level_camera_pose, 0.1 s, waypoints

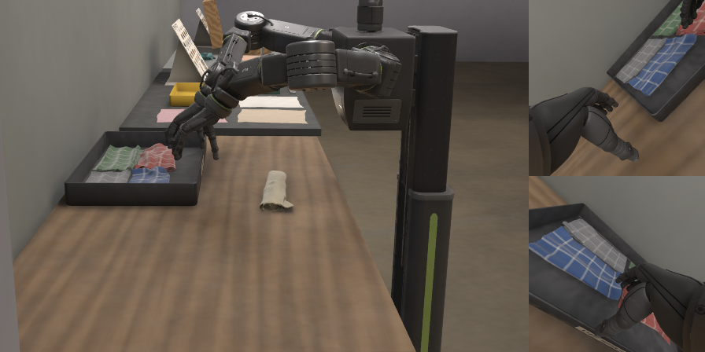R -205 469 1953, 1 100 0, -100 1 4, 74, tips 12 -4 104, 18 83 105, 4 82 106, -11 83 103, -23 83 88. L -151 428 1683, 1 100 -1, 99 -1 -10, 75, tips 13 4 105, 18 -83 106, 3 -83 105, -11 -83 102, -23 -83 89. Base. Camera 570, 0 27 96, 100 -1 0
R449617738501600500400501504074t500500500i500500500m500500500r500500500l500500500 L462607671501600499599499490075t500500500i500500500m500500500r500500500l500500500 B500500500

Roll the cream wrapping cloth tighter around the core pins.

R450617738501600500400501504075l501499500 L463607670501600500599499490074l500499500 B467517499
